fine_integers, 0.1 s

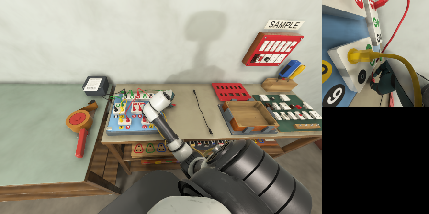R 428 -426 21, -22 -55 -80, 93 -37 0, 6, tips 15 32 124, 15 62 125, 7 44 74, -10 40 66, -21 39 59. Base. Head -38 46. Camera 94 -53 578, 48 -42 -77, -61 -79 5
42849,-42636,2061,22273,15051,-7349,560,1532,3216,12424,1546,6158,12524,662,4394,7425,-980,4041,6558,-2102,3932,5928,0,0,0,-6623,8060

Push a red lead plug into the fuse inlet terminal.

42883,-42565,1827,22293,15033,-7354,623,1555,3174,12453,1547,6133,12525,658,4396,7438,-989,4056,6481,-2147,3942,5851,1,1,-2,-6621,8060
